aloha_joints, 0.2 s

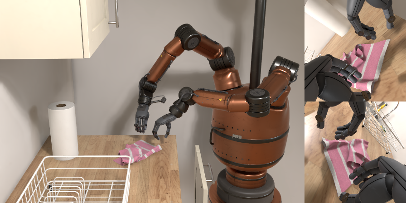R joints -19 61 -55 105 -70 -51 47, 531 -234 966, 6 5 -100, 87 49 7, 27, tips 13 20 104, 18 59 105, 3 59 105, -10 59 102. L joints 21 94 68 96 -134 63 57, 531 -115 970, 6 -3 -100, -86 51 -7, 26, tips 13 -20 104, 18 -59 105, 3 -59 105, -10 -60 102. Torso joints 238. Camera 1668 1024 1694, -65 -68 -33, -72 69 -1
[0.361, 1.637, 1.188, 1.682, -2.342, 1.097, 0.990, 0.33, 0.013, -0.020, 0.104, 0.018, -0.059, 0.105, 0.003, -0.059, 0.105, -0.010, -0.060, 0.102, -0.326, 1.065, -0.965, 1.840, -1.223, -0.896, 0.824, 0.33, 0.013, 0.020, 0.104, 0.018, 0.059, 0.105, 0.003, 0.059, 0.105, -0.010, 0.059, 0.102, 0.238]

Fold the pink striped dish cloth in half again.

[0.359, 1.658, 1.165, 1.614, -2.334, 1.053, 0.961, 0.36, 0.013, -0.019, 0.104, 0.018, -0.060, 0.105, 0.003, -0.060, 0.105, -0.010, -0.061, 0.102, -0.289, 1.113, -0.935, 1.783, -1.203, -0.893, 0.818, 0.36, 0.013, 0.018, 0.104, 0.018, 0.060, 0.105, 0.003, 0.060, 0.105, -0.010, 0.061, 0.102, 0.238]
